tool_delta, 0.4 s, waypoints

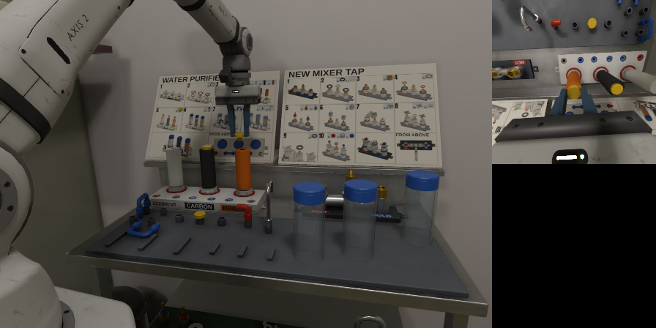R -22 134 858, 0 100 0, -98 0 21, 26. Camera 343, -1 25 97, 100 4 0

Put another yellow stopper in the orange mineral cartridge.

R485497517500499505492
